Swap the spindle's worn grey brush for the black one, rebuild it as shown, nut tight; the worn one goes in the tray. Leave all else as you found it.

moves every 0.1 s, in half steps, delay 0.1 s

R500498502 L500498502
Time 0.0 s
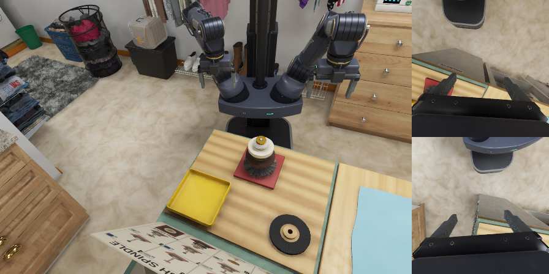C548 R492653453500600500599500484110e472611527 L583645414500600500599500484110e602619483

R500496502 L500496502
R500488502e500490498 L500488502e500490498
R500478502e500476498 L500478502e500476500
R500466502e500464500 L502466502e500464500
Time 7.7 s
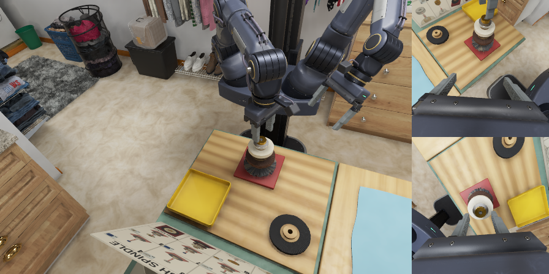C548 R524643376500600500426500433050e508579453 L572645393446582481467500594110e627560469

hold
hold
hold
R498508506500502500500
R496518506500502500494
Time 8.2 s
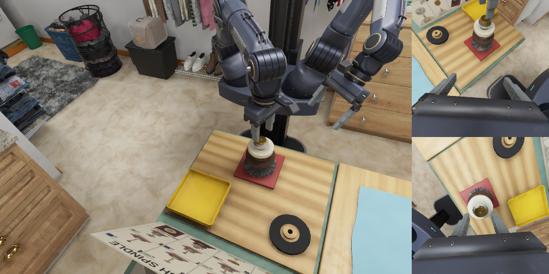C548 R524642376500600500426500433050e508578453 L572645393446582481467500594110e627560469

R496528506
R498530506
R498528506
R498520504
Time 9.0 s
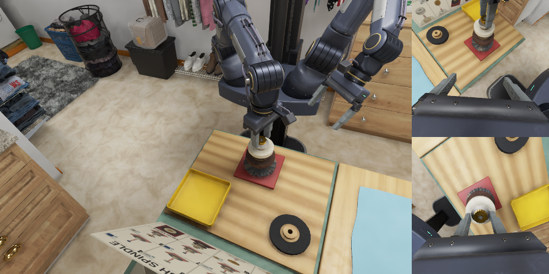C548 R524651377500600500425500434044e507579452 L572645393446582481467500594110e627560469

hold
R500498502
hold
R500498504500500500493
R500498504500500500504
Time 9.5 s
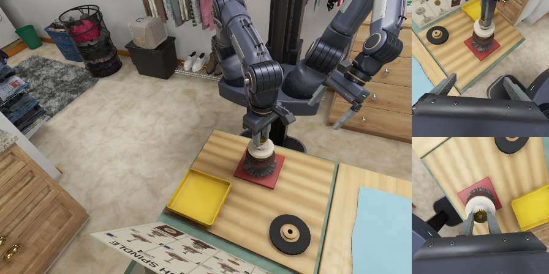C548 R523651377500600500425500434029e507579452 L572645393446582481467500594110e627560469

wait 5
R500498504500450500500
R498498504500400500500
R498498502500374500500
R498498502500372500500e468510491
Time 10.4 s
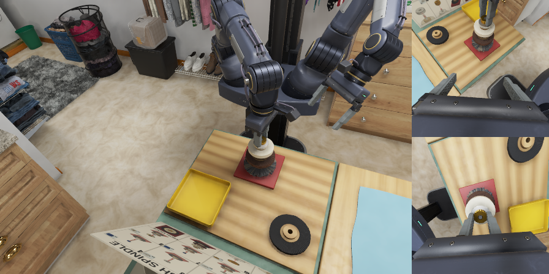C548 R523651377500600500461500408029e504579452 L572645393446582481467500594110e627561469

R500498502500374500500
R500498502500374500500
R500498502500372500500
R500498502500374500500
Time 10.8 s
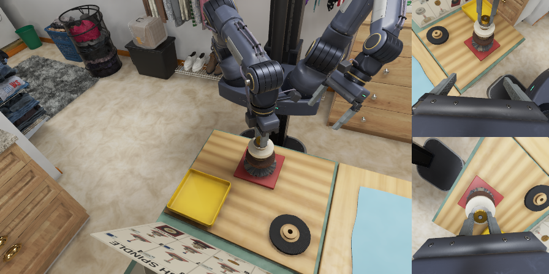C548 R523651376500600500547500412029e499581450 L572645393446582481467500594110e627560469

R500498502500372500500
R500498502500372500500
R500498502500372500500
R500498502500374500500e476518489
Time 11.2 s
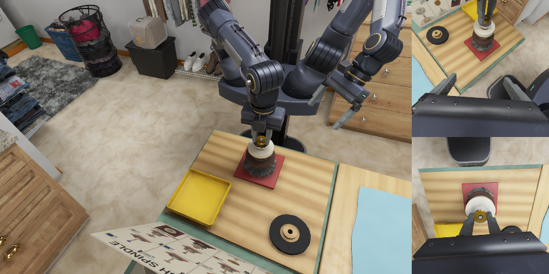C548 R523651376500600500598500483029e494583449 L572645393446582481467500594110e627560469

R502498502500372500500
R502498504500372500500
R502498504500372500500
R502498504500374500500
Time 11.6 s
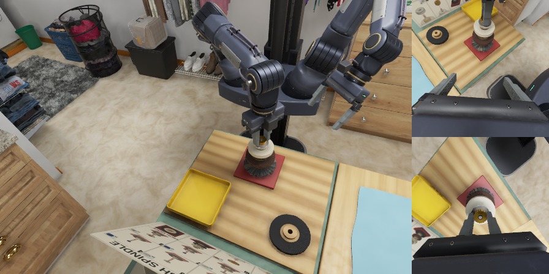C548 R524651376500600500574500567029e490586447 L572645393446582481467500594110e627561469

R500498504500374500500
R500498504500372500500
R500498504500372500500
R500498504500374500500e482520489
